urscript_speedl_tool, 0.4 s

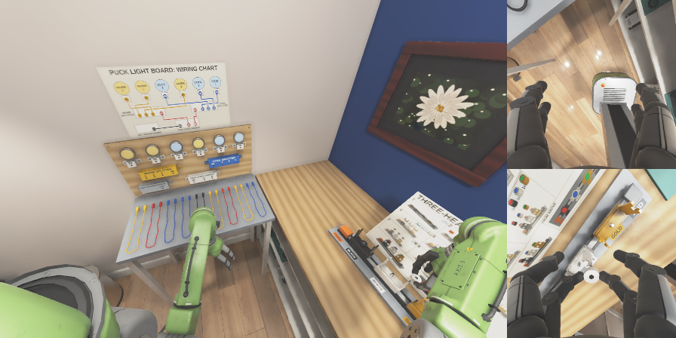R 547 617 205, 0 100 -2, -49 -2 -87, 73, tips 18 -48 147, 18 41 148, -18 18 148, -18 -19 148. L -161 711 316, 0 100 0, 98 0 -22, 126, tips 18 74 147, 18 -74 147, -18 -74 147, -18 74 147. Base. Camera 789, 0 62 79, 100 0 0

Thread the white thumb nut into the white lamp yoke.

speedl(in_tool([-0.057, -0.078, 0.080, -0.01, 0.01, -0.53]), a=5) # right
rq_move(107) # right
set_thumb([0.000, 0.000, 0.000]) # right
set_index([0.000, 0.000, 0.000]) # right
set_middle([0.000, 0.000, 0.000]) # right
set_ring([0.000, 0.000, 0.000]) # right
speedl(in_tool([0.000, 0.000, 0.000, 0.00, 0.00, 0.00]), a=5) # left
rq_move(0) # left
set_thumb([0.000, 0.000, 0.000]) # left
set_index([0.000, 0.000, 0.000]) # left
set_middle([0.000, 0.000, 0.000]) # left
set_ring([0.000, 0.000, 0.000]) # left
set_base([0.000, 0.000, 0.000])
